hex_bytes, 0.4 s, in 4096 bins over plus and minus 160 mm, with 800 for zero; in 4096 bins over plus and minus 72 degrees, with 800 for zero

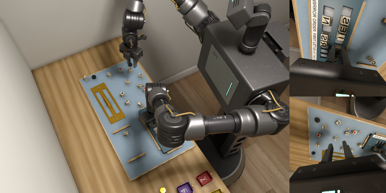R -78 1069 896, 0 100 0, 82 0 -57, 31. L 30 1196 611, 0 100 0, -88 0 -48, 16. Base. Camera 2061, -1 84 54, 100 1 0

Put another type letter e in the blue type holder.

800800800800800800B888027F7804800800800B85800800800
